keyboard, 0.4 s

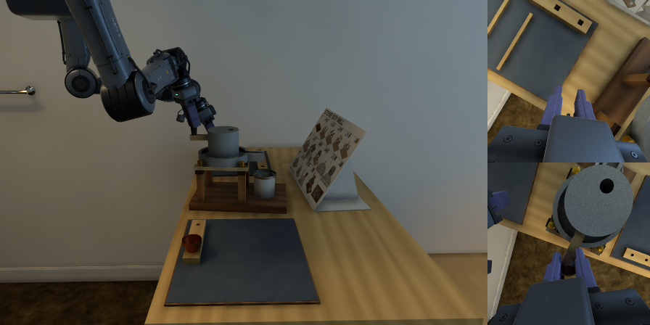R -167 254 1172, 24 96 14, 51 -1 -86, 22. L -118 351 1370, 39 91 16, 36 1 -93, 23. Base. Camera 528, 0 32 95, 100 1 0

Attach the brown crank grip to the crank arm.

R> a1 f1 z12
